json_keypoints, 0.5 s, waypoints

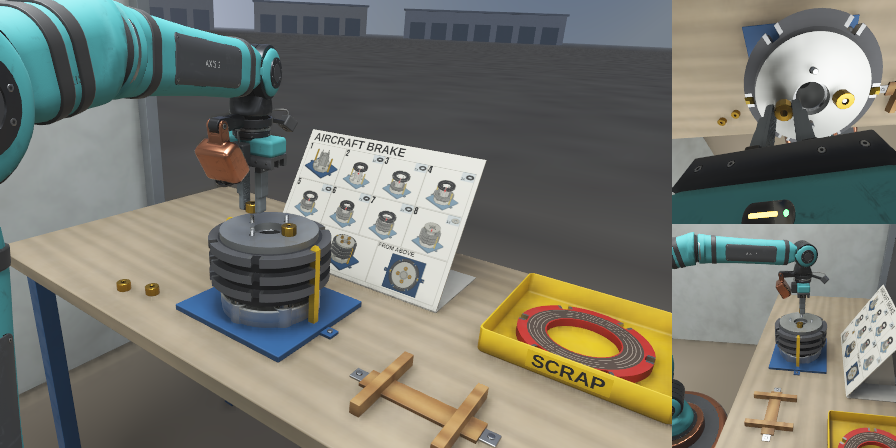R 665 -22 191, 0 0 -100, -28 -96 0, 23. Camera -147 -336 482, 92 18 -35, 21 -98 4
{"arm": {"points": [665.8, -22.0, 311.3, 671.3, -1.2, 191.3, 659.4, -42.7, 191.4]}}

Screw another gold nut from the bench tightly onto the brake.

{"arm": {"points": [664.6, -22.3, 299.5, 667.0, -12.5, 179.5, 661.4, -32.1, 179.5]}}
